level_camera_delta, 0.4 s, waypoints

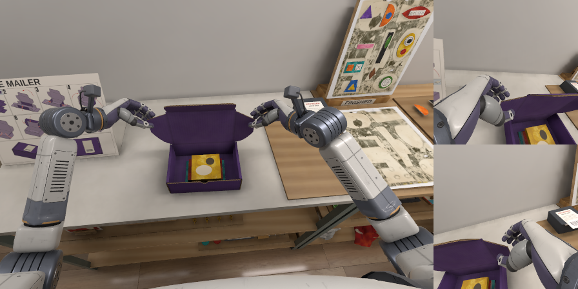R 115 450 452, -73 65 22, 31 3 95, 32, tips 15 24 124, 21 69 125, 4 72 125, -12 71 122, -28 73 109. L -207 450 449, 76 64 11, 18 -4 -98, 30, tips 15 -25 124, 21 -69 125, 4 -69 125, -13 -70 122, -28 -72 109. Base. Head -6 52. Camera 1502, 0 79 62, 100 0 0

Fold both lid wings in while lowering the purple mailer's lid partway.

R477520509498500500497t500501501i500500500m500498501r500499500l500499500 L524521505498498500501t500501500i500500500m500500500r500500500l500500500 B500500500
